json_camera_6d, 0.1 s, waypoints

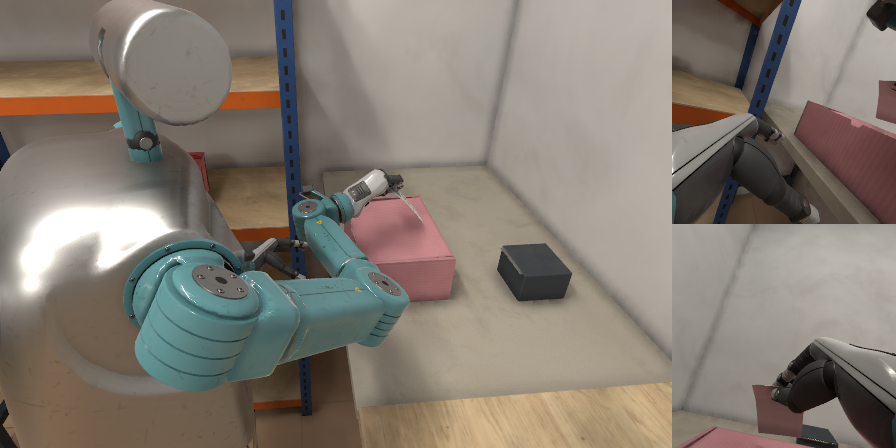R 126 -84 987, 61 -2 79, 63 -59 -50, 0, tips 14 40 123, 19 48 125, 5 52 124. L -84 91 1068, 91 30 28, 2 64 -77, 96, tips 16 12 123, 21 -104 125, 4 -107 125. Base. Camera 664, 0 -85 -52
{"right": {"position": [0.126, -0.084, 0.987], "rotation": [-0.478, -0.805, 0.352, 0.629, -0.593, -0.502], "gripper": 0.000, "thumb": [0.014, 0.040, 0.123], "index": [0.019, 0.048, 0.125], "middle": [0.005, 0.052, 0.124]}, "left": {"position": [-0.084, 0.091, 1.068], "rotation": [0.411, -0.706, -0.577, 0.022, 0.640, -0.768], "gripper": 0.096, "thumb": [0.016, 0.012, 0.123], "index": [0.021, -0.104, 0.125], "middle": [0.004, -0.107, 0.125]}, "base": [0.000, 0.000, 0.000]}

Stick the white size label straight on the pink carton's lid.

{"right": {"position": [0.121, -0.069, 0.996], "rotation": [-0.471, -0.815, 0.337, 0.630, -0.578, -0.518], "gripper": 0.000, "thumb": [0.022, 0.059, 0.115], "index": [0.019, 0.035, 0.119], "middle": [0.005, 0.048, 0.122]}, "left": {"position": [-0.083, 0.091, 1.068], "rotation": [0.411, -0.708, -0.574, 0.033, 0.641, -0.767], "gripper": 0.096, "thumb": [0.015, 0.012, 0.123], "index": [0.021, -0.105, 0.125], "middle": [0.004, -0.107, 0.125]}, "base": [0.000, 0.000, 0.000]}
